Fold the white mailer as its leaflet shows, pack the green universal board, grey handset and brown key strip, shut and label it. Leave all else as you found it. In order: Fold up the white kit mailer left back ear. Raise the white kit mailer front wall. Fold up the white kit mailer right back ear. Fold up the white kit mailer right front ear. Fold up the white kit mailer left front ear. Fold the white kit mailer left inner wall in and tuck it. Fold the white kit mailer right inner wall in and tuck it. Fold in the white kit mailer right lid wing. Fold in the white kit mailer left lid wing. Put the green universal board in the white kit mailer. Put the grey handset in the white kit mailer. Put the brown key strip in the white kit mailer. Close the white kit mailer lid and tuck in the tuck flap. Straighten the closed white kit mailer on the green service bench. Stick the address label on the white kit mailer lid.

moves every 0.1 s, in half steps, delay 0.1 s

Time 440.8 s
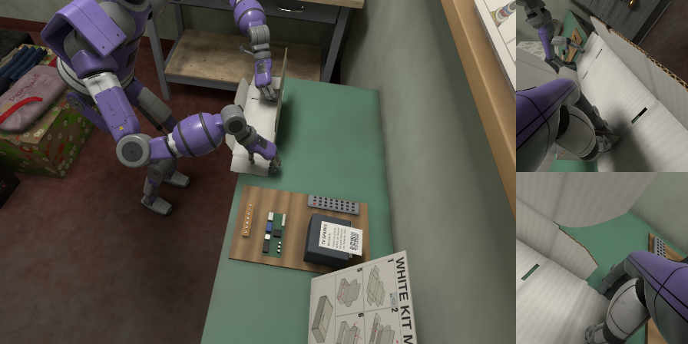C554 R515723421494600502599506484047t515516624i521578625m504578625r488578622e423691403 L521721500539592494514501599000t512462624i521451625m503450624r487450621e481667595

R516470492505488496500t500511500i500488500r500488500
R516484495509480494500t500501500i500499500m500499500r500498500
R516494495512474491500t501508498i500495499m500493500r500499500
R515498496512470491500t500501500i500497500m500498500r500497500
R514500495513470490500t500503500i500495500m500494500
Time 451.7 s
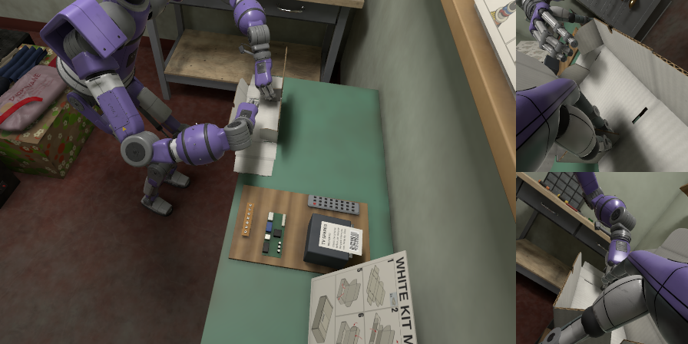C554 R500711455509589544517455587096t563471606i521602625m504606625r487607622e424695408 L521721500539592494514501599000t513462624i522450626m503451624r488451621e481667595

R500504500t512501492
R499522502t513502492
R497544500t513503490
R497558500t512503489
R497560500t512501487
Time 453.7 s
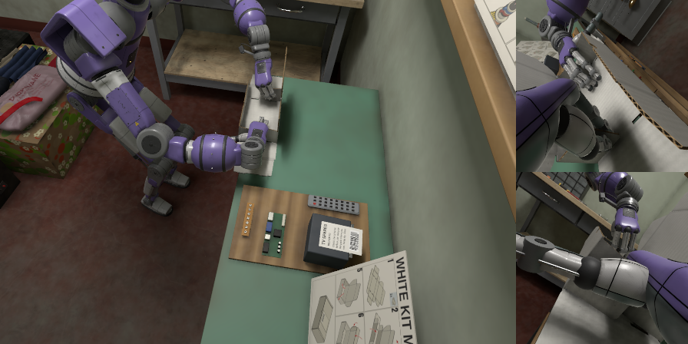C554 R510731454508589545517455587091t621501539i521606624m504608625r487607622e434695417 L521721500539592494514501599000t513462624i522450626m503451624r488451621e481667595

R506520499i501498501m499497500r500499500 L499518502
Ri500495502m499495501r500499499
Ri499493502m498494501r500498499
Ri498491503m498493502 Lt505472487i497517492m501507497r500504498
L500516503t502490497i499506498m501502499r500501499
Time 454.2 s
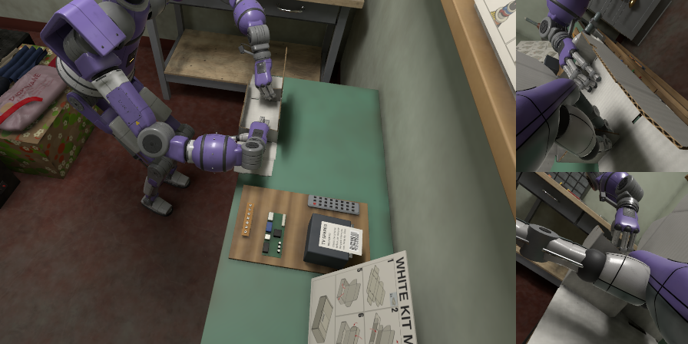C554 R511731454510589545516454587088t623503533i522606624m504607625r487606621e434695417 L521721500539592494514501599000t513462624i522450626m503451624r488451621e481667594

L502512504502498504500t500501500i500499500m500499500r500499500
L504510505502496504500t500501500m500499500
L504506505t501501500i500498501m499498500r500498500
Lt501500500i500493502m500497500r500498500
L504498501t501503499i500495499m500494500r500493500
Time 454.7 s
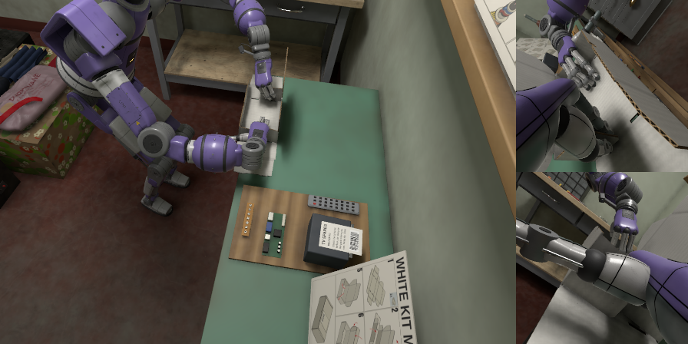C554 R511731455510588546515453587087t623503533i521605625m504606625r487605621e434695418 L521721501537593495512500599001t512466625i522451625m503449624r487449621e481667595

L503478500500498500500t502507500i499490499m500491501r501492499
L503454500t502505500i500490499m500492501r500490500
L500434500t501501500i500492500
L499428502500498503500
L493438510497492510500t500498500m501499500
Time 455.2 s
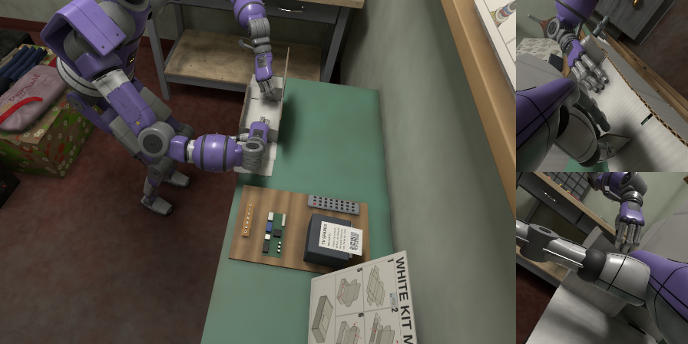C554 R511731455510588546515453587087t623503533i521604625m504606625r487605621e434695418 L521713501538593495511500599017t515471624i521438625m503439625r488438621e481664596

L488460519494484518500
L487478528490478523500
L484490531491476526500
L485496534489474527500
L482500537489472527500
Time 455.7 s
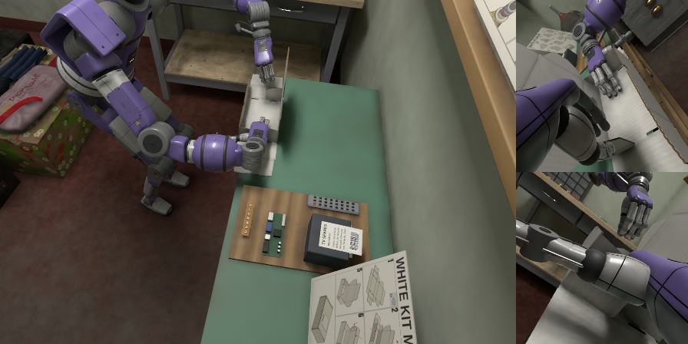C554 R511731455510588546515453587087t623503533i521604625m504606625r487605621e434695418 L517703506524597494497507600016t515469624i521438625m504438625r487437621e478658601

L476508545492470524500
L472516554493468522500
L468522561494468518500
L465526566495466516500
L457530560496464515500
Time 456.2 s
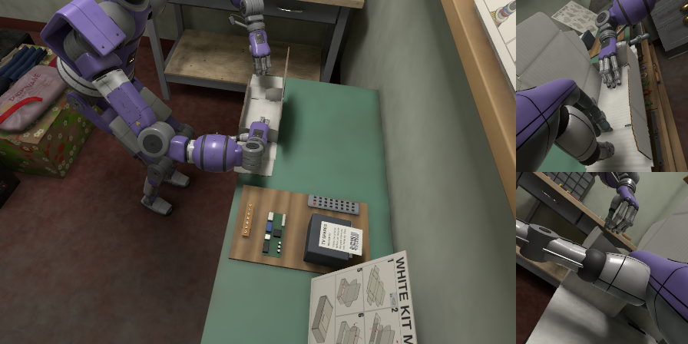C554 R511731455510588546515453587087t623503533i521604625m504606625r487605621e434695418 L509705519506599491468511594016t515469624i521438625m504438625r487437621e467648611

L450534550496464515500
L442538524497466510500
L443538499497470508500
L478528473496480505500
L521516463
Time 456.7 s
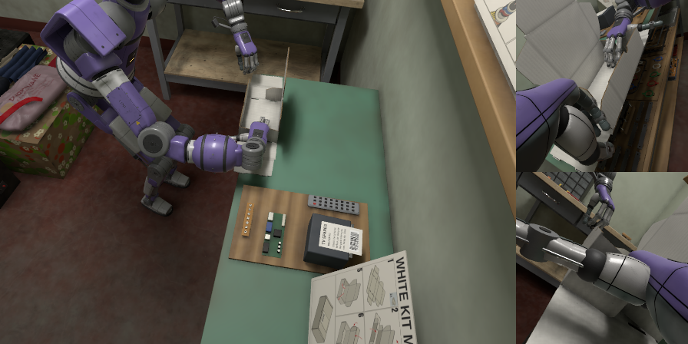C554 R511731455510588546515453587087t623503533i521604625m504606625r487605621e434695418 L495713529499599488441509580016t515469624i521438625m504438625r487437621e456637617

L554508468
L563506477502502501500
L566508472503508502500m500495502
L564508466505514504500m500495502
L553506460505520504500m500496502
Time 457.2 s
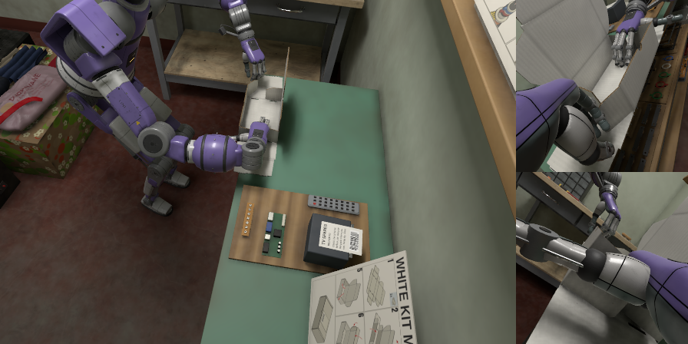C554 R511731455510588546515453587087t623503533i521604625m504606625r487605621e434695418 L506716522498599488439508579015t515469624i521438625m504440624r487437621e465648612

L536504459505522504500m500499501e546534462
L525504461508524503500i500499501m500501500
L520504460508524503500
L512508461506522499500
L506508462505522496500
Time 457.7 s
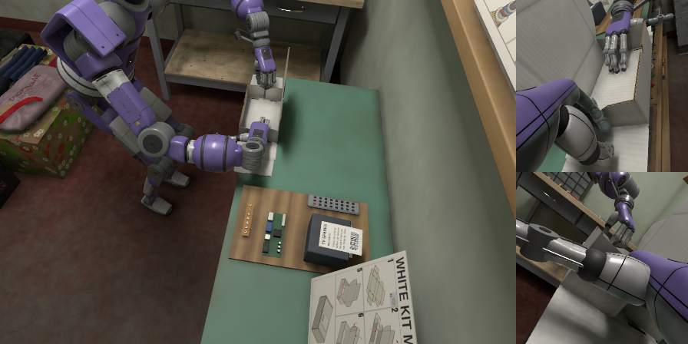C554 R511731455510588546515453587087t623503533i521604625m504606625r487605621e434695417 L514717512493600495455502589016t515469624i521439625m504437626r487437621e477658602

L498508463506522492500i500498500
L495508464506520489500
L491508466502520491500i499498500m500501499
L488508463502522494500
L481508465501524498500
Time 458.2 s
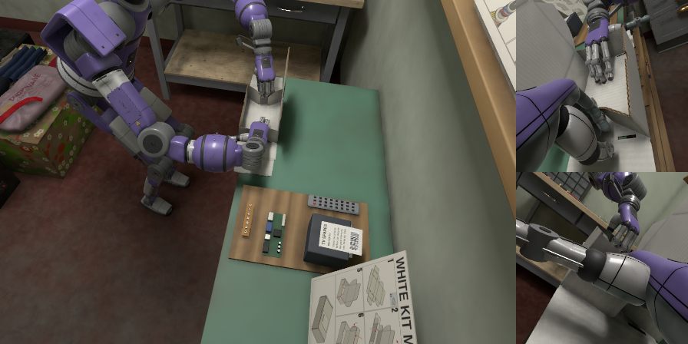C554 R511731455510588546515453587087t623503533i521604625m504606625r487605621e434695417 L514718503499600499473501596016t515469624i521438625m504438625r487437621e482663595

L477506467500520500500
L473506472500516500500r500500501
L471504478500512500500i501500501m500499501
L480504487500508500500
hold
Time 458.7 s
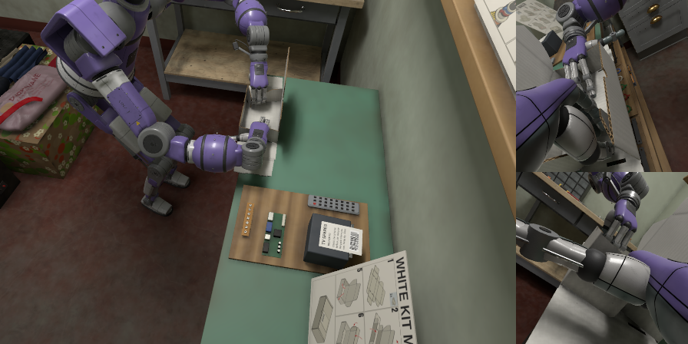C554 R511731455510588546515453587087t623503533i521604625m504606625r487605621e434695417 L507720495500600500490500599016t515469624i520437626m504438625r487437622e485666590

Lr500500499
Li500501499
hold
hold
hold
Le491524496
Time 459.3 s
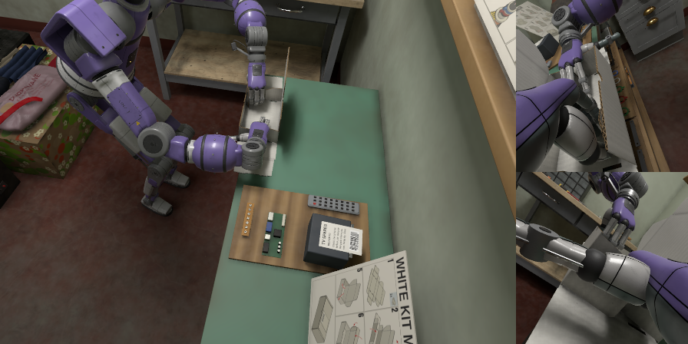C554 R511731455510588546515453587087t622503533i521604625m504606625r487605621e434695418 L506720495500600499491501600016t515469624i521438625m504437626r487437621e485667590

Le483544492
Le480550490
Le480550490
Le478552486
Le476554482
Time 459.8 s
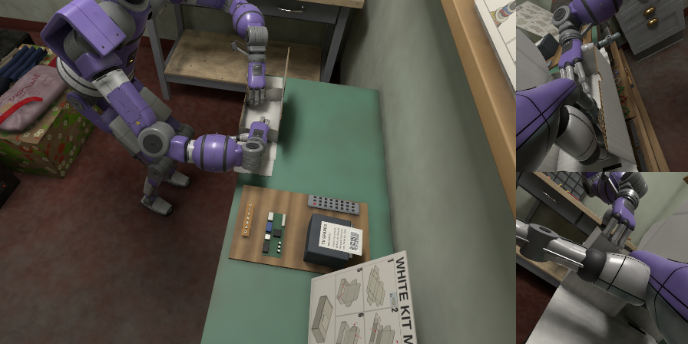C554 R511731455510588546515453587087t622503533i521604625m504606625r487605621e434695418 L506720495500600499491501600016t515469624i521438625m504437626r487437621e481676588

Le474556475
L501502498e472558471
Lt500501500e471558465
L505490506500498500500t500506500i501493500m500494500r500494500e480536480
L509472522500494500500t500512500i501486500m500488500r500489500e490506503
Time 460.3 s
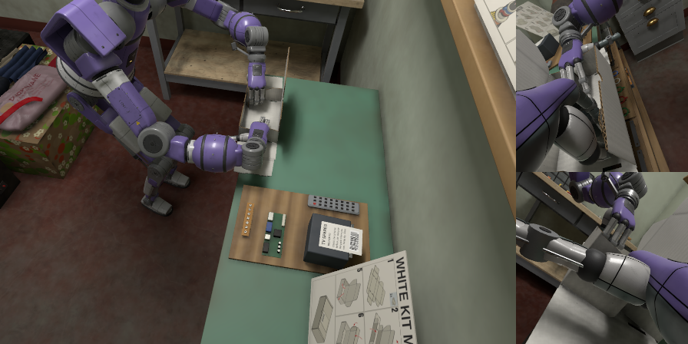C554 R511731455510588546515453587087t622503533i521604625m504606625r487605621e434695418 L506720495500600499491501600016t515469624i521438625m504437626r487437621e474691582

L509454542497488498500t500516500i500479499m500485500r500485500
L502444557490484497500t500518500i500475498m500483500r500483500
L492442567480484497500t500518500i499475497m500482500r500482500
L483444572471484495500t500517500i500476497m500482500r500483500
L477464563468486493500i500492501r500488500e400480579
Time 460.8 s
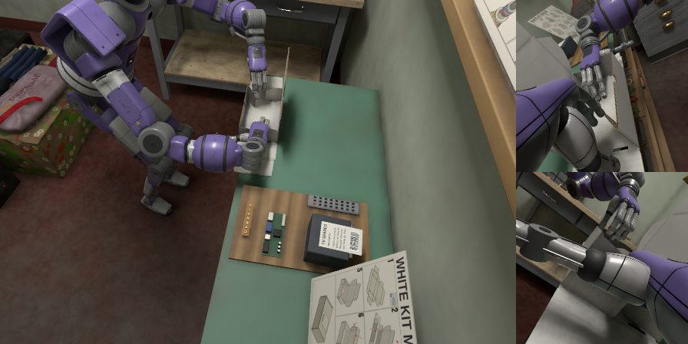C554 R511731455510588546515453587087t622503533i521604625m504606625r487605621e434695418 L507708506502600491480509598064t515491625i521408624m504416626r487415621e468686594

L472486554466488492500i500503502e378512551
L466508545467488490500i500508503e362538523
L460526543468488489500i500505501e346546501
L457540543468486489500e335548480
L456546542467486490500i500501500
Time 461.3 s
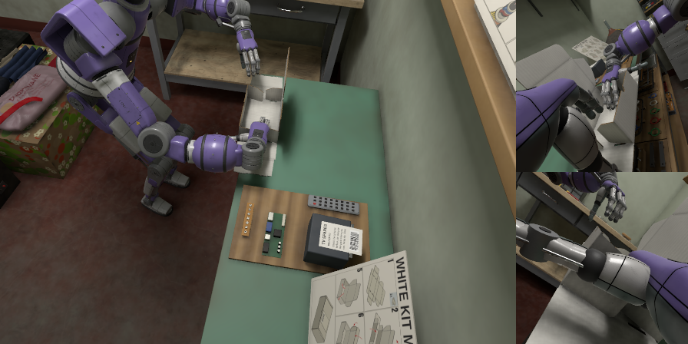C554 R511731455510588546515453587087t622503533i521604625m504606625r487605621e434695418 L498704519513592463472539588084t515502624i521403625m504404626r487404622e436689606

L457554540466484489500
L461566535467484487500
L468582526471484488500
L480598513477484487500
L490610503481484488500e460538414
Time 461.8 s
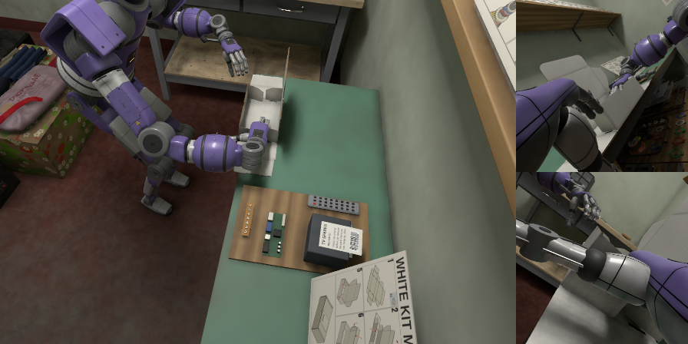C554 R511731455510588546516453587087t622503533i521604625m504606625r487605621e434695418 L488719528529575441467566568083t515502624i521404625m504404626r487404621e398698590

L500612497484484491500e490528444
L512604494488488493500e516524472
L533584490e541528483
L550560488498498499500e554532486
L556530490
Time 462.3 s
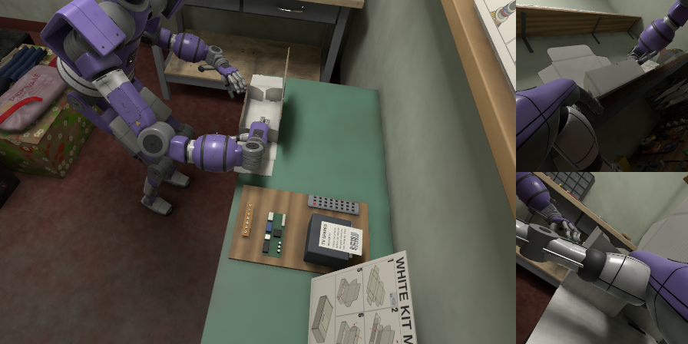C554 R511731455510588546516453587087t622503533i521604625m504606625r487605621e434695418 L490744527542564435465577553083t515502624i521404625m504404626r487404621e397707576

L545508494502498501500
L524500498
L508500499
hold
hold
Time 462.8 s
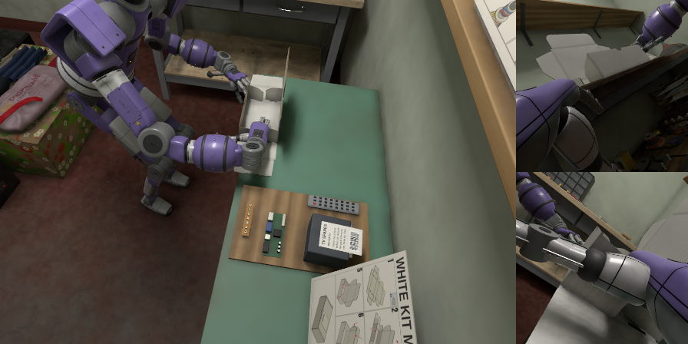C554 R511731455510588546516453587087t622503533i521604625m504606625r487605621e434695418 L498748526542564436465577553083t515502624i521404625m504404626r487404621e405710575

hold
L503480502500504500500t500499500i500502500m500501499r500502500
L508458506500510500500t500493500i500508500m500506499r500508500
L512448511500516500500t500488500i500512500m500511500r500512500
L513446512500520500500t500489500i500512500m500512500r500512500
L516444509500524500500t500489500i500511500m500512500r500511500
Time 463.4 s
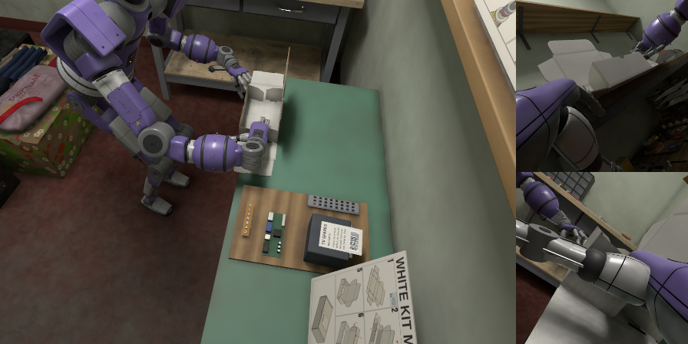C554 R511731455511588546516453587087t622502533i521604625m503606625r487605621e434695418 L499741527538564433468577556070t515496625i521412625m504410625r487411622e407709580

L514448505502524501500t500497500i500505500m500505500r500505500
L513450500502524501500t500497500i500504500m500504500r500503500e547480543
L515448496502524501500t500497500e550478543
L515446494503524502500t501500500i500501500m499500500
L516446492504522501500t501493500i500505500m499501500
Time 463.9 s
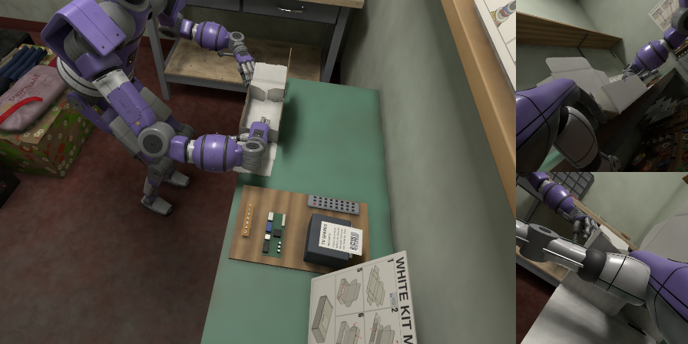C554 R512731455511588546516453587087t622502533i520604625m502606625r487605621e434695418 L502727528523565428481576562049t515487625i521422625m505423625r487421622e418704591

Ri502503499m504501500r500501501 L521448486504522501500t500498500i500501500m499498500
Ri503504499m505501500r500498502 L526450479504524501500i500499500
Ri503505498m507501499r501497503 L529452475504524501500m500497500
Rm505499500r501498502 L531454473504522501500
Ri500501500m501497500r500501501 L531456466506520502500m500497501
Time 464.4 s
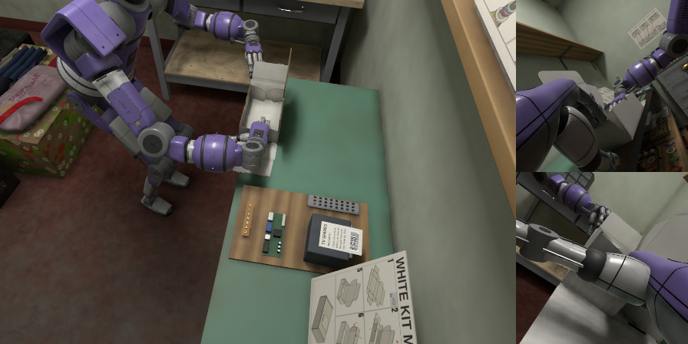C554 R512731454511589545516454587090t622502533i522607624m506608625r488605623e434695417 L506714524508568427494573568046t515484625i521423625m504424625r487421622e435699597

Ri499499501m496495501r499503499 L533460457507520500500
L533462450510518500500
Ri498497501m495498501r500502498 L531468446510516500500
Ri498496502m494496502r500503497 L526480442516512499500
Ri498495502m494495502r500504497 L519494442520508497500
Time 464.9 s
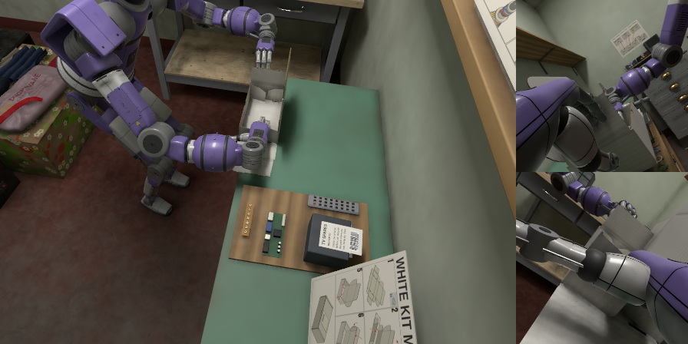C554 R511731454511589545516454587090t622502533i522607624m505608625r487608622e434695417 L513704513495573432506568573047t515484625i521422625m504422626r487421622e456695594

Ri498494502m496493502r500501498 L512504448522504497500
Ri499494502m499491502r500498500 L504512458522502497500m500500499
Ri500493502m502490501r500494503 L500516470522500497500
L499516474524500498500i500497500e526480499
L502512481524498498500
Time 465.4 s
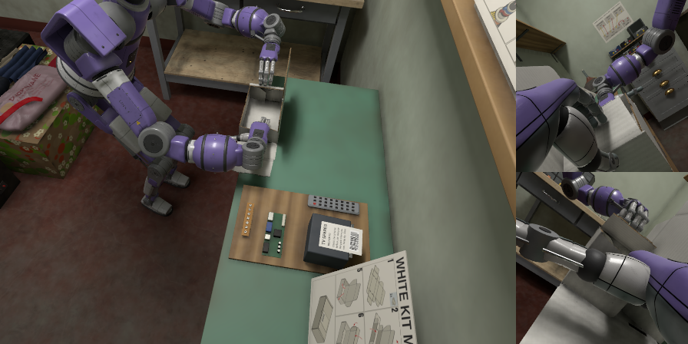C554 R511731455510589545516454587089t622502533i520605624m501607626r487608620e435695418 L515705502494585447511553584046t515484625i521424625m504422625r487421622e467691589

L501510488522498497500m500501501
L500510490524500495500
L500510490525500497500
L500510493521500499500i500501500
L500510493517500501500
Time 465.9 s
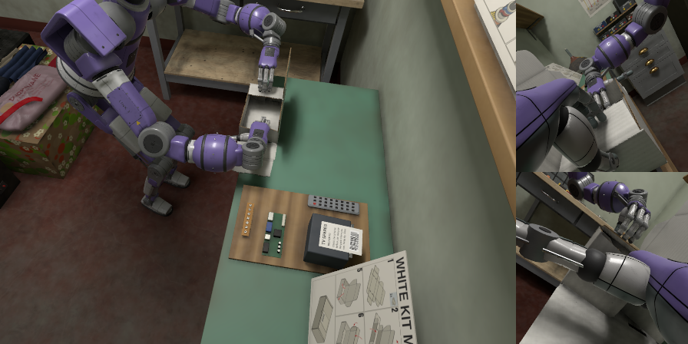C554 R512731455511588545516453587088t622502533i521605624m502607625r487605622e435695418 L515707499496594466511534593047t515484625i521421625m504422625r487421622e473687589

L501508496510500500500
hold
hold
Lm500498500
hold
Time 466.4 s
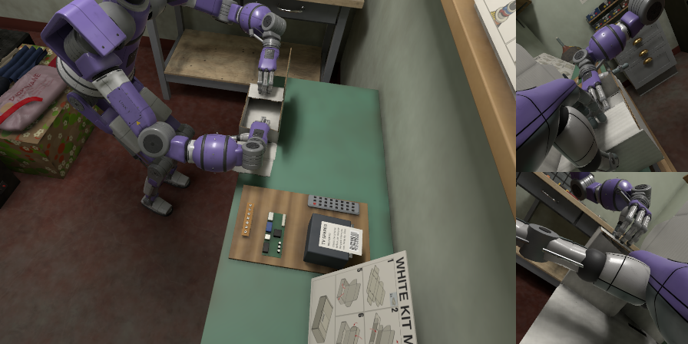C554 R512731455511588545516453587088t622502533i521605624m502606625r487605622e435695418 L515708499497596474511526596046t515484625i521422625m504423625r487421622e475685587

hold
hold
L511510496503502492500
L519520495505504486500
L526526492509504482500m500499501
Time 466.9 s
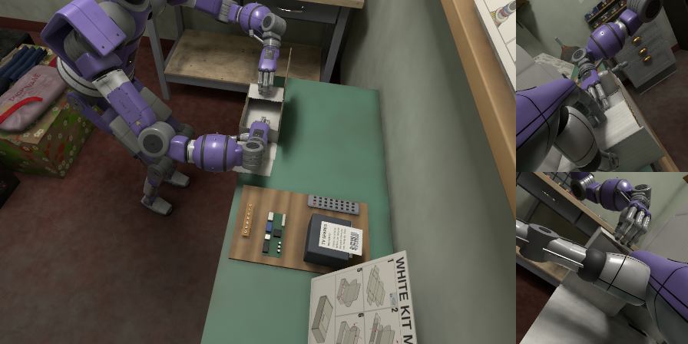C554 R511731455511588545516453587088t622502533i521605624m502606625r487605622e435695418 L516709499500597475513525596047t515484625i521422625m504422625r487421622e475686587

L528526493509504482500
L522522494509502482500
L518518496509500484500m500501501
L514514495510498487500m500501500
L514514495510498487500i499502501
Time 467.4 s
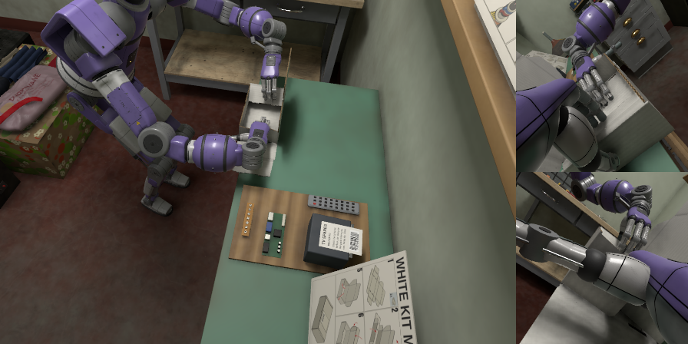C554 R511731455511588545516453587088t622502533i521605624m502606625r487605622e434695418 L522714498514597482518516597048t515484625i521421625m504421626r487421622e477686585

L512514494510496487500m500501499
L511514496510496487500i499503501
L511514496508498489500i500503500
L511514496508498489500i500503499
L511514496508498489500
